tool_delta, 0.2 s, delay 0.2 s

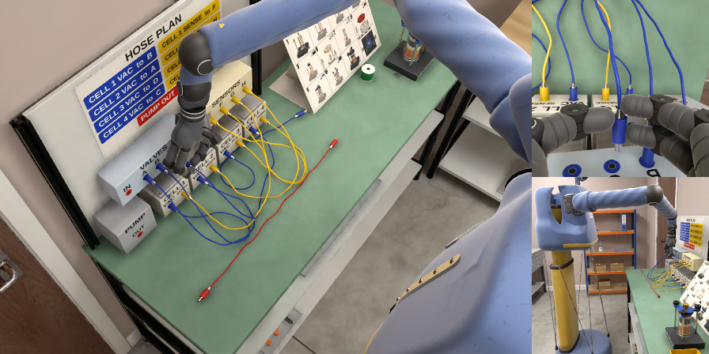R -195 1127 785, -14 97 -19, -59 -24 -77, 7, tips 0 -17 158, 15 9 160, -15 15 159. Base. Camera 1319, 0 83 56, 100 0 0

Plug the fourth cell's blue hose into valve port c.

R476496512500499500493t500505497i500495497m500496498 B500500500
